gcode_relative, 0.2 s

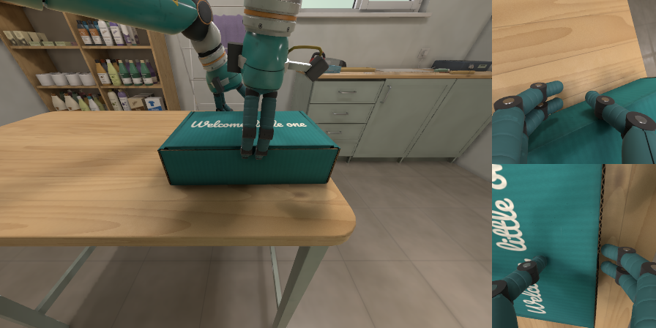R 467 -11 92, 17 10 -98, -98 -1 -17, 66, tips 0 -42 145, 12 40 147, -12 41 146. L 676 14 62, 29 -36 -89, -33 -91 25, 26, tips 0 22 145, 12 -21 147, -12 -21 147. Base. Head 0 34. Camera 196 0 216, 82 0 -57, 0 -100 0

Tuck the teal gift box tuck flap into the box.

T1 G91 G1 X0.0 Y0.0 Z-1.6 A0.0 B0.0 C0.0 S63.0
T2 G91 G1 X0.0 Y0.0 Z0.0 A0.0 B0.0 C0.0 S26.7
